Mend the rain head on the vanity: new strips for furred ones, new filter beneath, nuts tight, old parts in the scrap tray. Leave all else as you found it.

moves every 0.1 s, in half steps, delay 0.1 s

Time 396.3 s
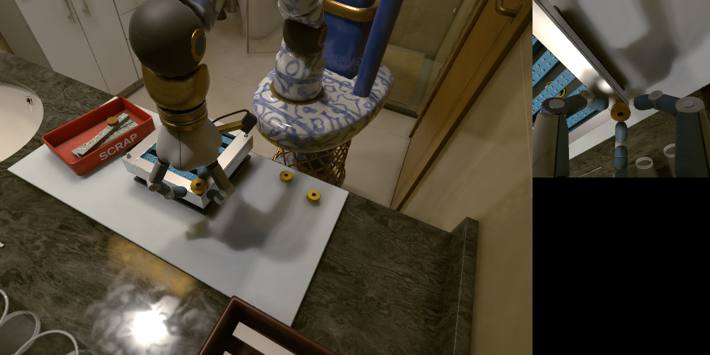C549 R473599332500600500502500400039t500473633i524513633m476514633e500516407

R500500500500382500500
R500498500500382500500
R500498500499382502500
R500500500499382502500e472508510
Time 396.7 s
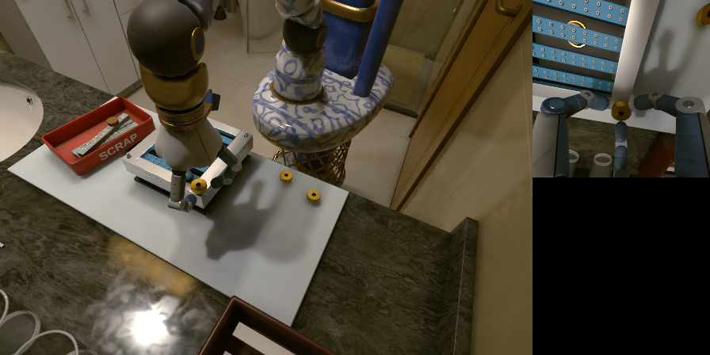C549 R473599332500600500578500437039t500473633i524513633m476514633e495517408

R500500500500382500500
R498498499502382501500
R500498500501382502500
R502500501500390500500
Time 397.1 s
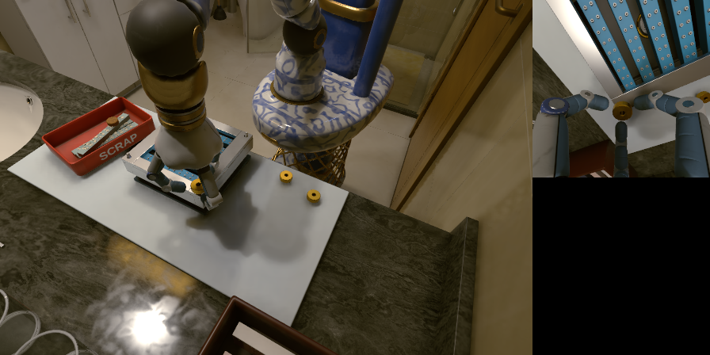C549 R473599332500600500598500519039t500473633i524513633m476514633e490519410

R500500500500430500500
R500500500500474500500
R500500500500496500500
hold
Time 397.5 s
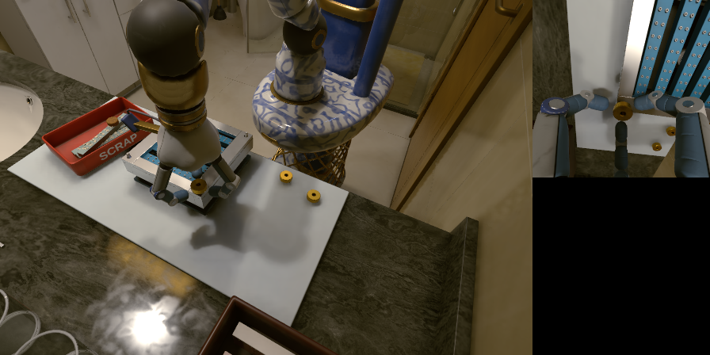C549 R474599332500600500575500567039t500473633i524513633m476514633e487520411

Rt500503500i497499500m503499500
Rt500505500i495498500m504497500
Rt500505500m504497500
Rt500504500i495497500m504497500
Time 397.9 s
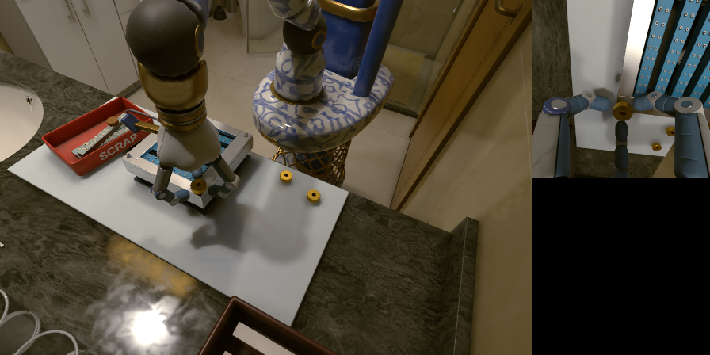C549 R473599332500600500575500566034t500476633i522513633m478513633e487520411

Rt500503500i495497500m505498500
Rt500503500i495497500m505498500
Rt500503500i500500499m505498500
Rt500504500m500500499
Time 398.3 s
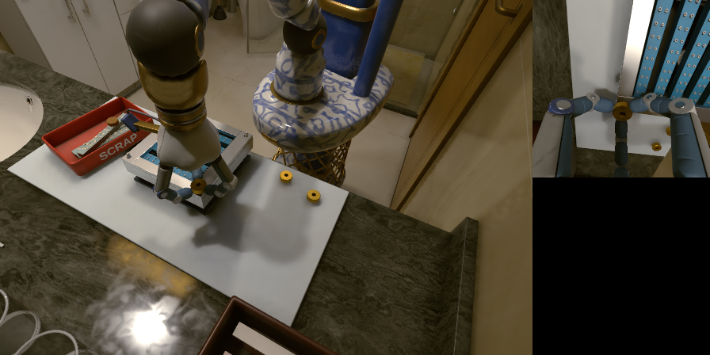C549 R473599332500600500575500566023t500481633i518510634m483510633e487520411

Rt500504500
Rt500500498i496498498m503498498
Rt500501498i493496497m507496497
Rt500500498i495497498m505497498
R500498500500508500500t500501499
R500498500500548500500
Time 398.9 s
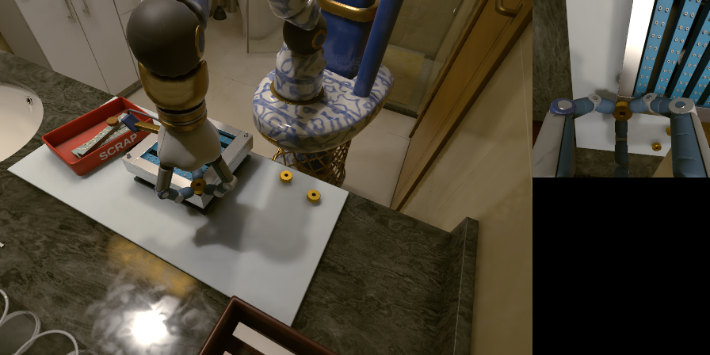C549 R474599332500600500575500566022t500482632i518510633m484509632e487520411

R500498500500592500500
R500498500498614499500
R500498500498618499500t500502499i494499498
R500498500501620498500i494499497m504497498
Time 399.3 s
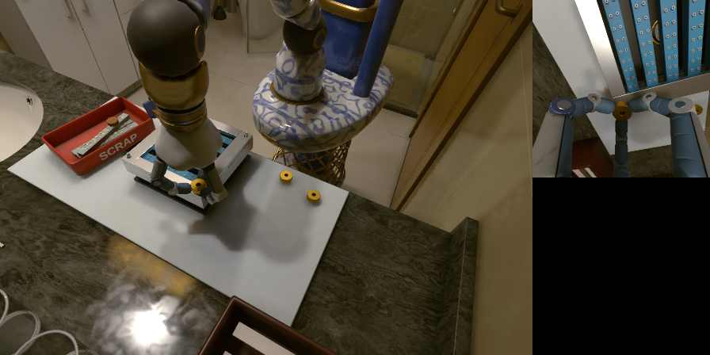C549 R473599332500600500600500506022t500482632i518509633m485509633e492518410

R500498500501620498500t500503498i494499497
R500500500500620500500m505497497
R500500500500618500500
R500498500501618498500
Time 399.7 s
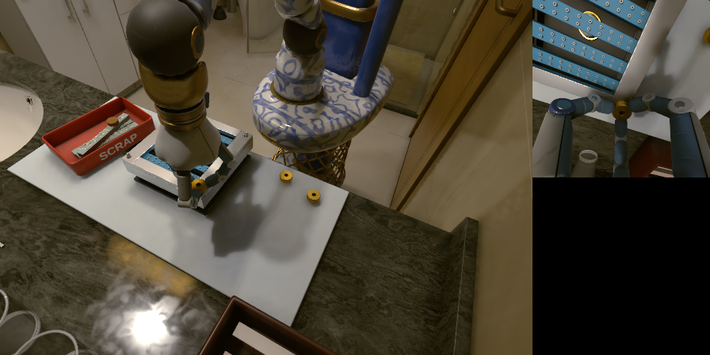C549 R473599332500600500576500435021t500482632i518509633m485509633e495517408

R500498500499620498500
R500498500498620499500
R501498498500618500500
R501498498501618498500
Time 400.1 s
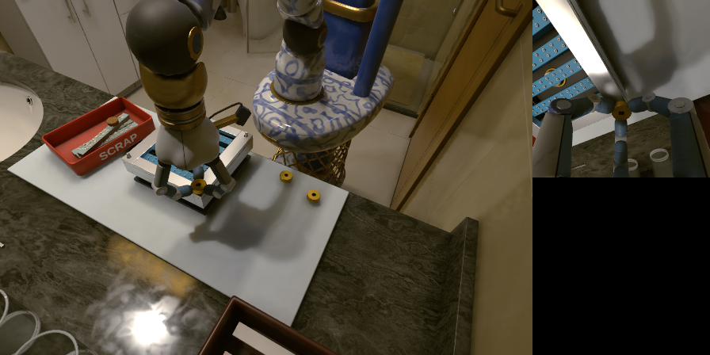C549 R473599333500600499498499400021t500481632i517509633m485508632e499516407

R501498498500620500500
R500498500500620500500
R501500498500618500500
R501500498498618499500
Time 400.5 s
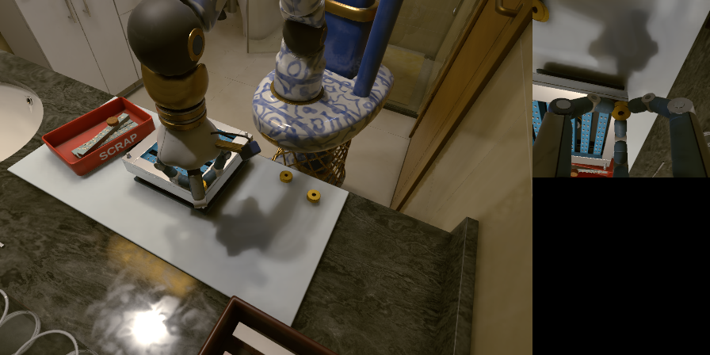C549 R473599333500600500422500438021t500481632i517509632m484508633e504515405

R501498498498620499500
R500498500501620498500
R498498499501620498500
R498498499500618500500
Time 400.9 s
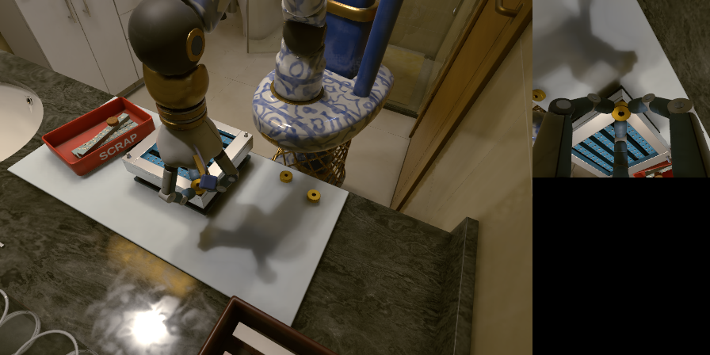C549 R473599333500600500405500531021t500481632i516509632m484508633e508516403

R498498499500620500500
R498500499500620500500
R498500499500612500500
R498498499500570500500
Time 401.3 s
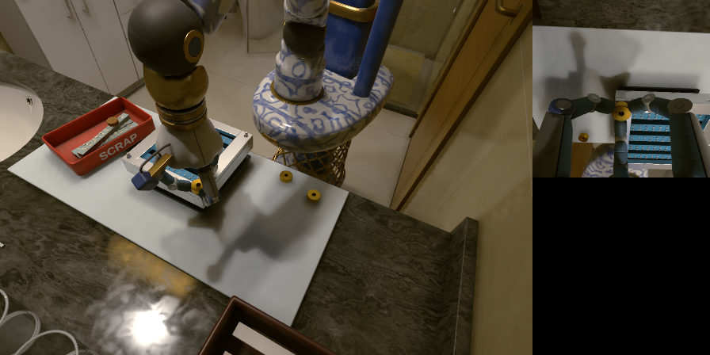C549 R473599333500600500453500588021t500481632i516510632m484508633e512516401

R498498499500526500500
Rt500503499i496497498
hold
Rt500502499i497498499m505498498
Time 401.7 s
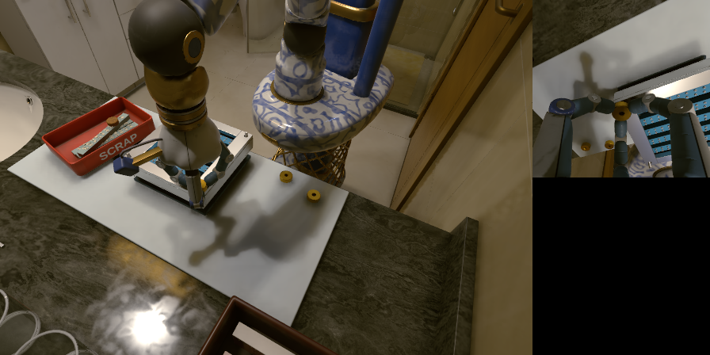C549 R473599332500600500483500599021t500482632i517510633m484509633e513516401

R498500501500494500500t500501499i499500499m502499499
R498500501500482500500t500499500i500501500m499500500
R498500501500446500500t500499500i501501500m499501500
R498500499500408500500t500498500i502501500m499501500
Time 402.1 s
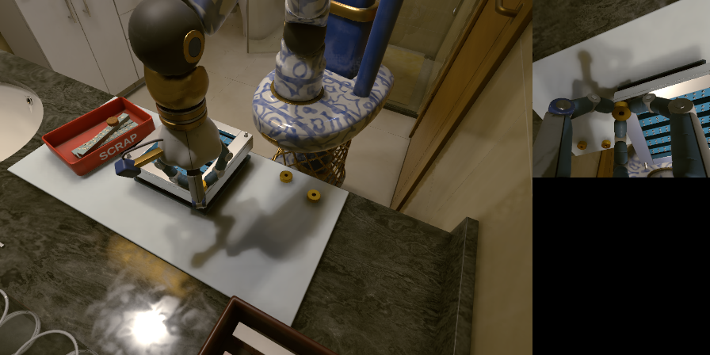C549 R473599333500600500473500596023t500481633i517510633m482509633e513516401

R500500500499388502500t500497499i503501499m498502499
R500498500499384502500t500494499i505503499m495504499
R500498500502384501500t500494500i505503500m494504499
R500500500502384501500m496503500
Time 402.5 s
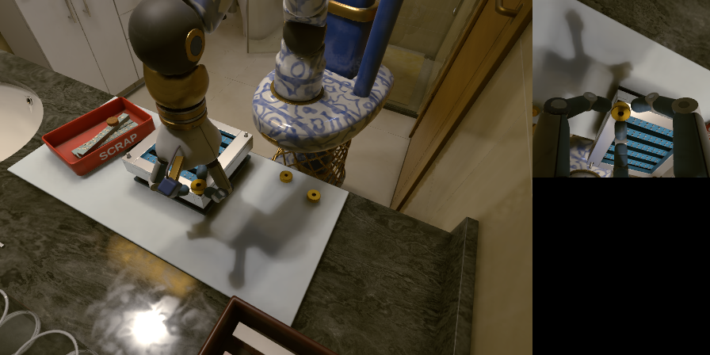C549 R473599332500600499412500547033t500476632i521512632m479511633e509515403

R500500500500384500500
R499500502500384500500
R500500500500384500500i501500500
R500500500499386502500
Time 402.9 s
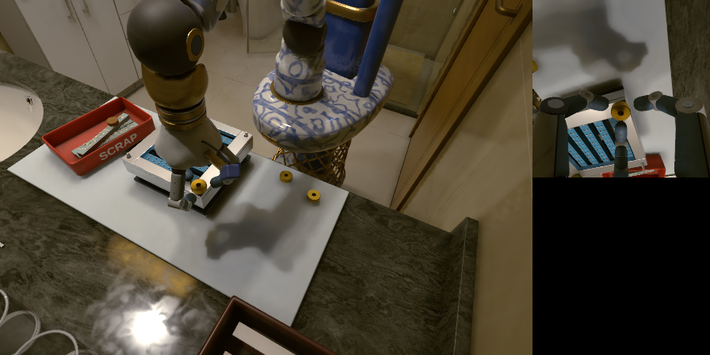C549 R473599333500600500407500464039t500473632i523514633m476513633e506515404

R498498499499386502500
R500498500502384501500
R500500500502384501500
R500500500500384500500
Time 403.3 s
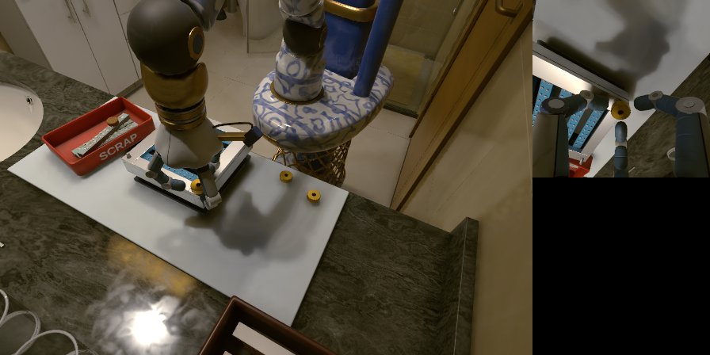C549 R473599332500600500465500406039t500473632i524514633m476513633e502516406

R500500500500384500500
R500500500499384502500
R500500500499384502500
R500498500501386502500
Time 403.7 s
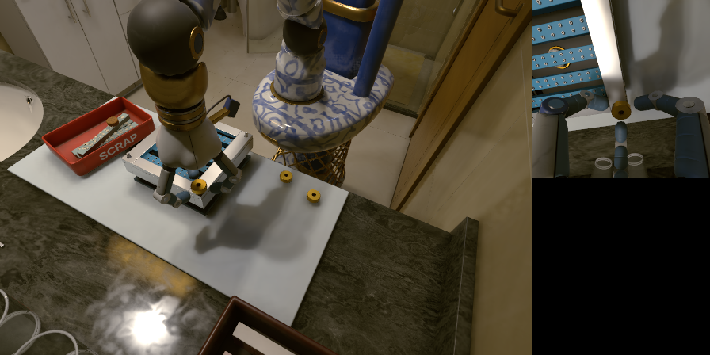C549 R473599332500600499557500418039t500473632i524514633m476513633e497516408

R500500500502386501500e472506508
R500500500500384500500
R499500502500384500500
R502500501499384502500
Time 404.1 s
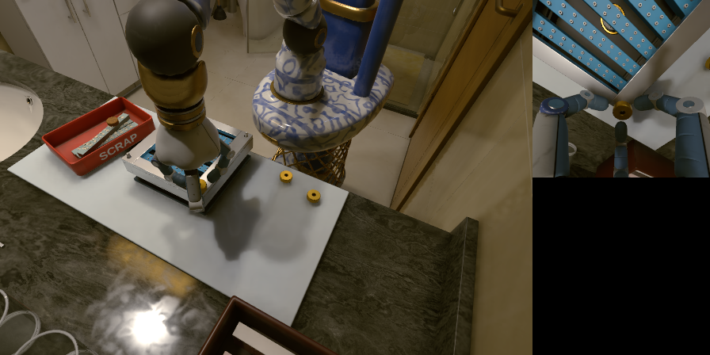C549 R473599332500600500599500488039t500473632i524514633m476513633e491517410

R500500500499386502500
R498500499500386500500
R498498499502384501500
R500498500499392502500
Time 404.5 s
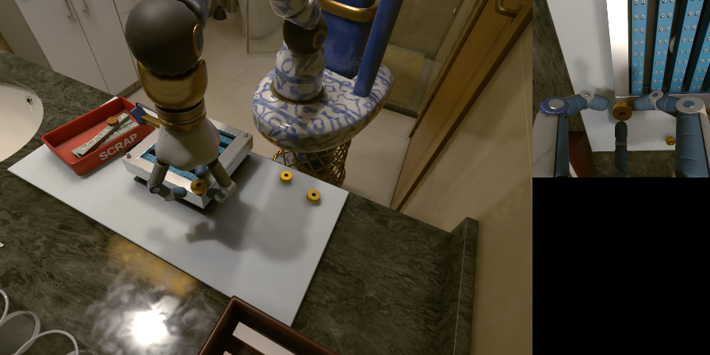C549 R473599332500600500581500558039t500473632i524514633m476513633e488519411

R502500501499432502500
R500500500500474500500
hold
hold
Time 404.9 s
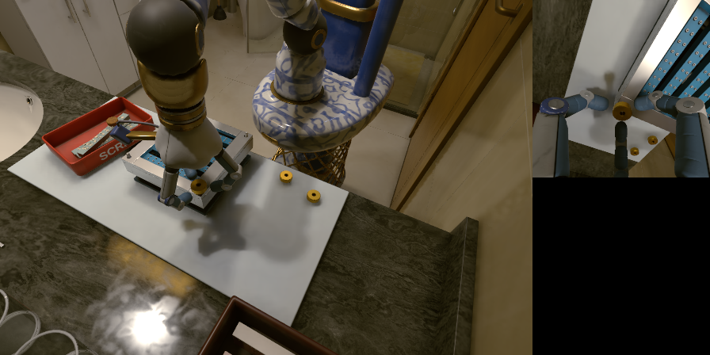C549 R473599332500600500550500587039t500473632i524514633m476513633e485520411

Rt500503500i497499500m502499500
Rt500505500i496498500m504498500
Ri496498500m504498500
Rt500503500i496497500m504498500
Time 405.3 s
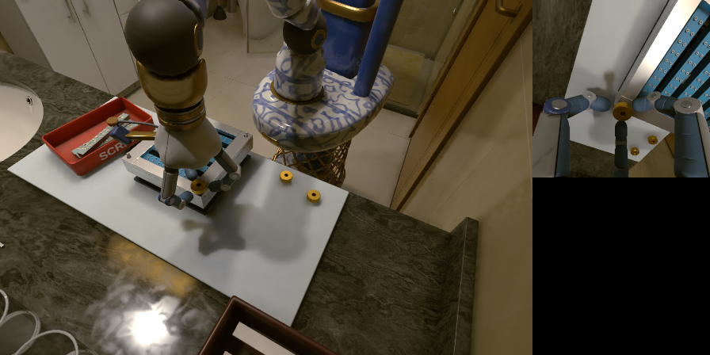C549 R473599332500600500551500586033t500476632i521512633m479512633e485520411

Rt500503500i496497500m504498500
Ri496497500m504498500
Rt500503500i495498500m504498500
Rt500503500i500500499m500500499
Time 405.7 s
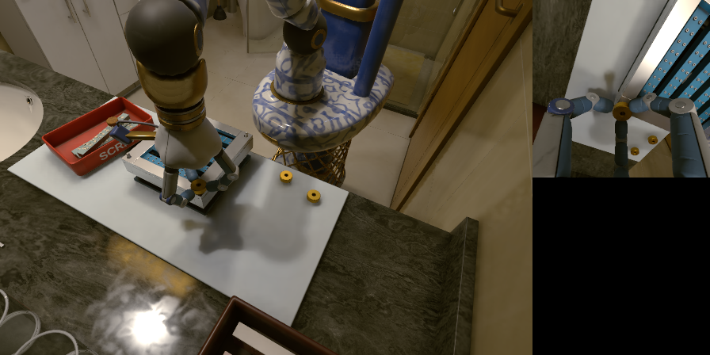C549 R473599332500600500551500586024t500480633i517510633m482510633e485520411

Rt500504500i500501499m500500499
Rt500504500
Rt500500499i496498498m504498498
Rt500501498i493496497m507496497
R501500502500508500500
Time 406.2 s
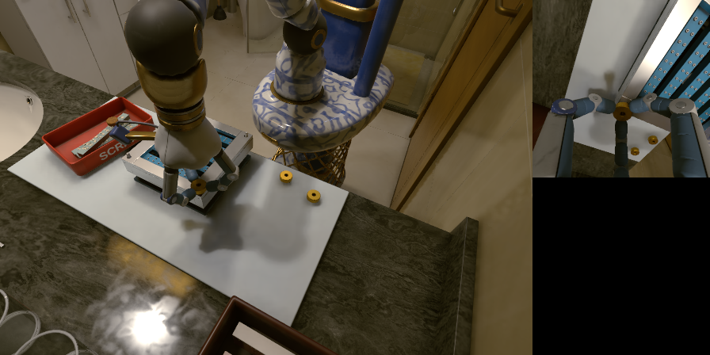C549 R473599332500600500551500586023t500482633i517510632m482510632e485520411

R500500500500548500500m505497498
R500500500500592500500i495498498m505498498
R500498500500612500500
R500500500500616500500
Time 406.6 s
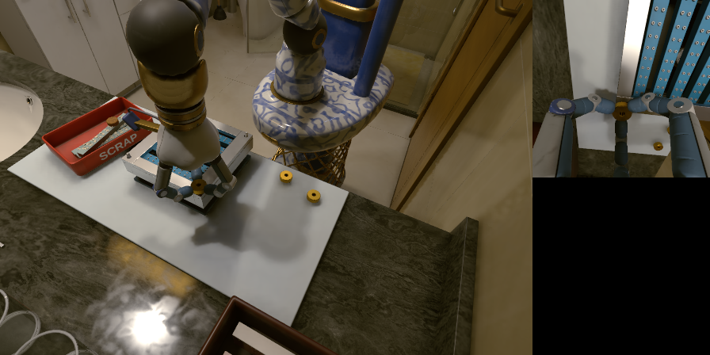C549 R473599332500600500588500547022t500482632i517508633m483510632e488519411

R501500498500618500500
R501500498501618498500
R501500498501618498500
R500500500500618500500i493500497m503498498
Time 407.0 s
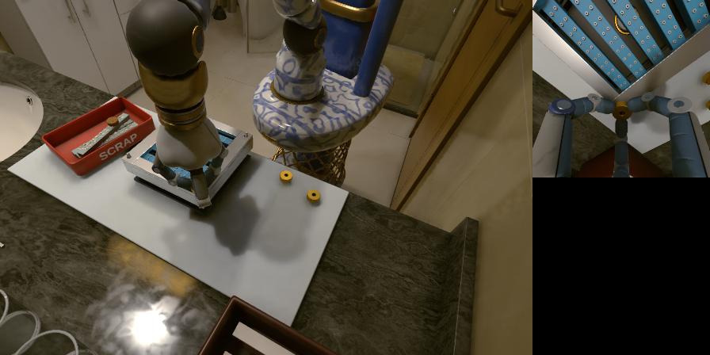C549 R473599332500600500593500463022t500482632i518508633m484510632e493517409

R500500500500616500500
R501500498500618500500
R501500498500618500500
R501500498500618500500
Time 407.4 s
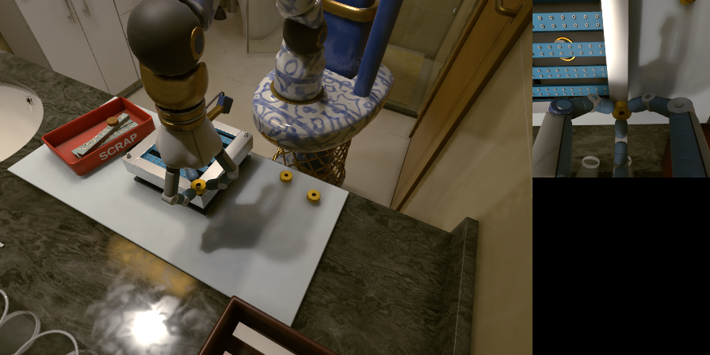C549 R473599333500600500542500409022t500481632i517508633m484509632e497516408

R501500498498616499500
R501500498498616499500
R500500500501618498500
R498500499501618498500
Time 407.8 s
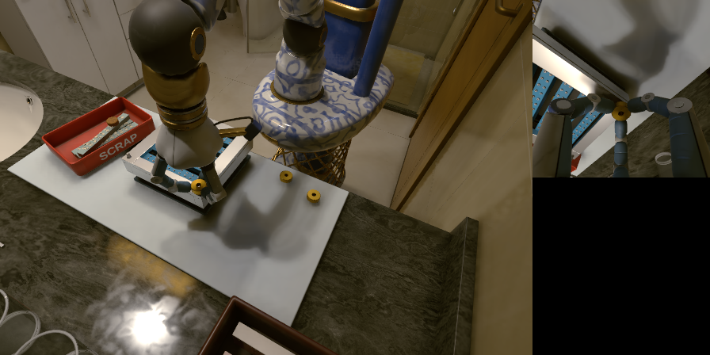C549 R474599333500600500458500409022t500481632i517508633m483509632e501515406

R498500499500618500500
R498500499500618500500
R500500500500618500500
R500500500500616500500
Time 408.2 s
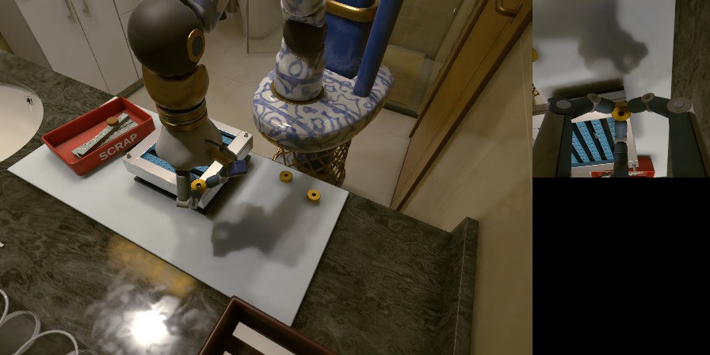C549 R474599332500600500404500473022t500481632i517508632m483509632e505515404

R500500500500616500500
R499500502498618499500
R499500502498618499500
R499500502501618498500
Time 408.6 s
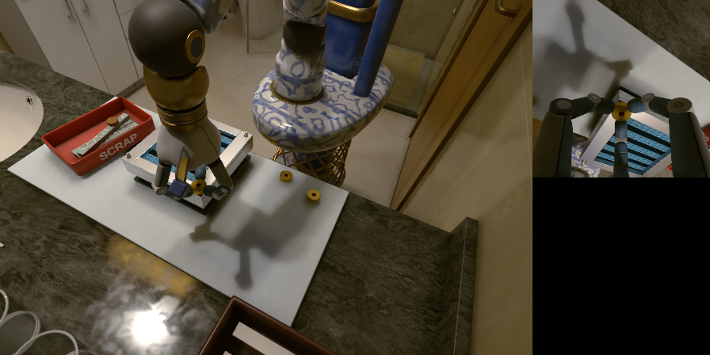C549 R473599332500600500417500556022t500481632i517508632m483509632e509515403

R499502502501618498500
R499500502500610500500
R501500502500570500500
R502500501500526500500
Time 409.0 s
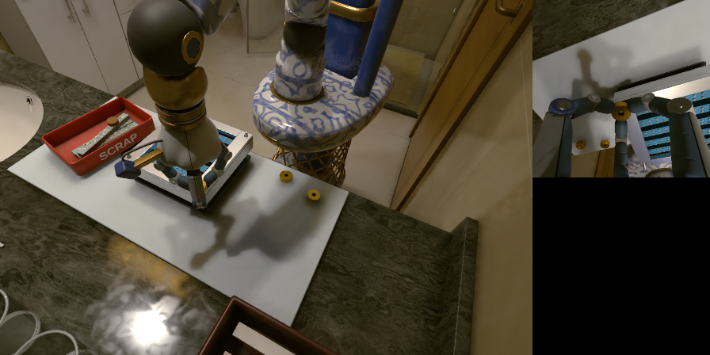C549 R473599332500600500486500599022t500481632i517508632m483509632e513516400

hold
hold
R502500501500494500500i496500499m503498499
R502500501500482500500t500501500i498500500m501499500
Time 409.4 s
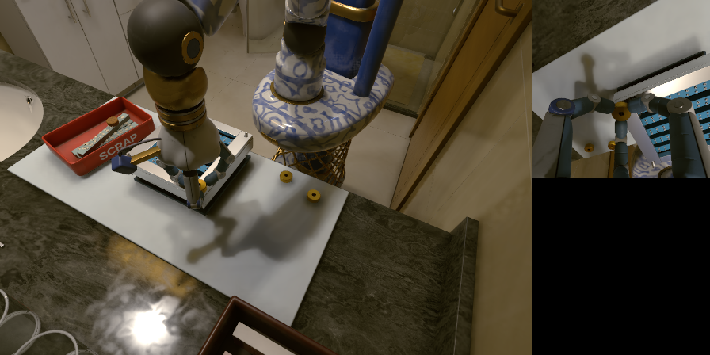C549 R473599332500600500487500599022t500481632i517508633m483509632e513516400

R499500502500444500500t500499500i501500500m499500500
R499500502500406500500t500498500i501501500m499501500
R500500500499388502500t500498500i502501500m499502500
R500500500499384502500t500498500i502501500m498502500
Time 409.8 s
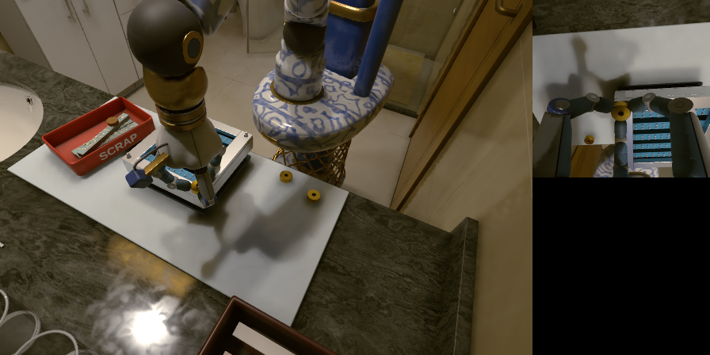C549 R473599333500600500435500576026t500479632i518510633m482510633e511516402

R500500500500386500500t500495500i505503500m495503500
R500500500500386500500t500494500i505504500m495503500
R500500500500384500500
R500498500500384500500
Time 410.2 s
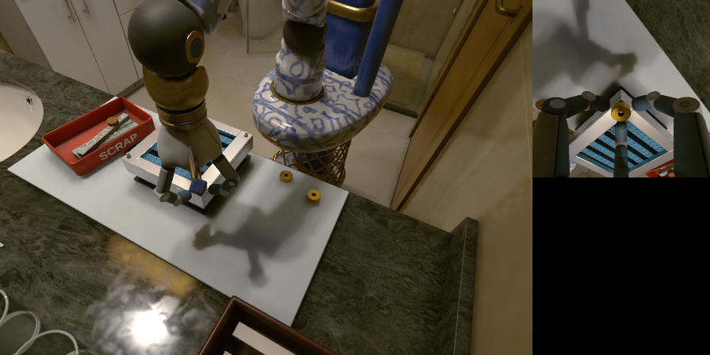C549 R473599332500600500401500512036t500474633i522513633m477513633e508515403

R500498500500386500500
R500500500499386502500
R500500500499386502500
R500500500502384501500
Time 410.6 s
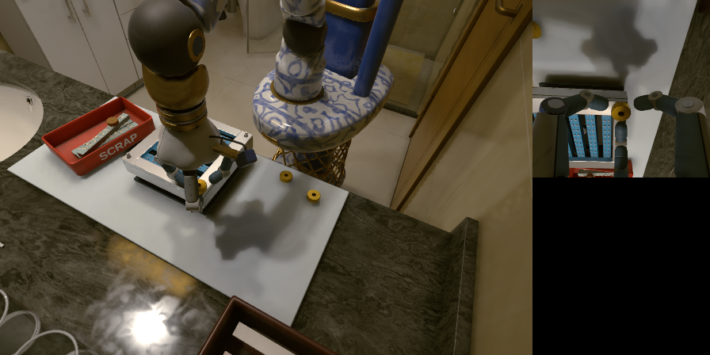C549 R473599333500600499425500434039t500473632i524514633m476514633e504515405

R500500500502384501500
R500500500500386500500
R500498500500386500500
R498498499500386500500
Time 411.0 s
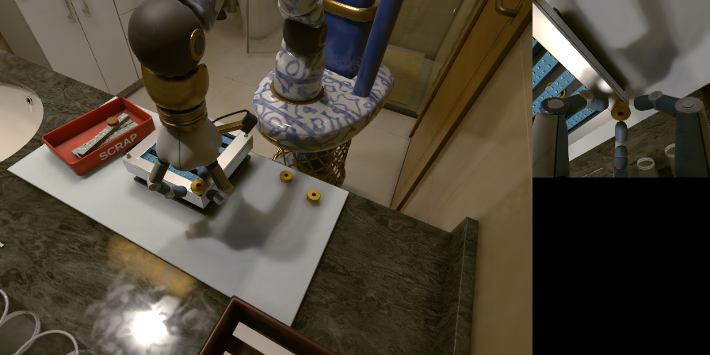C549 R473599332500600500511500401039t500473632i524514633m476514633e499516407

R500500500500386500500e474506509
R500500500500384500500
R500500500499384502500
R500500500499386502500
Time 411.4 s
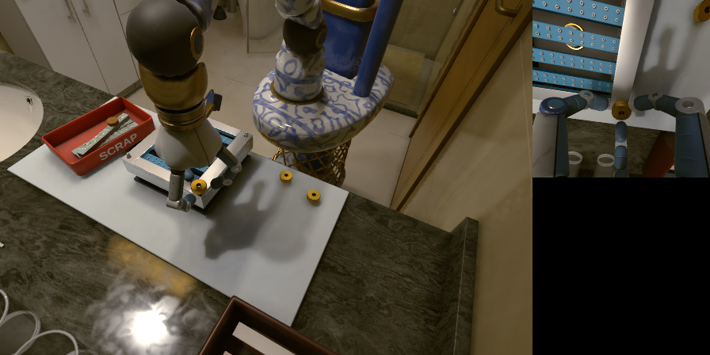C549 R473599332500600500575500434039t500473632i524514633m476514633e495517408

R500500500500386500500
R500500500500386500500
R500500500499386502500
R500500500499386502500
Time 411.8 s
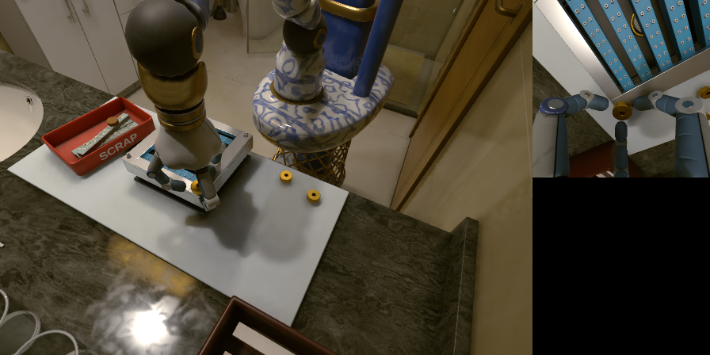C549 R473599332500600500597500523039t500473632i524514633m476514633e490518410

R500500500500386500500
R500498500500392500500
R500498500500432500500
R500500500500474500500
